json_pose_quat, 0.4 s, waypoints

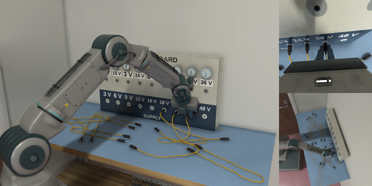R 796 -69 74, 61 15 -78, 22 -97 -1, 11. Base. Camera -253 -696 545, 72 63 -29, 66 -75 -2
{"arm": {"position": [0.796, -0.069, 0.074], "rotation": [0.043, -0.937, -0.105, -0.331], "gripper": 0.011}, "base": [0.000, 0.000, 0.000]}

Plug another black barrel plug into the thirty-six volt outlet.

{"arm": {"position": [0.804, -0.066, 0.074], "rotation": [0.041, -0.935, -0.105, -0.336], "gripper": 0.000}}
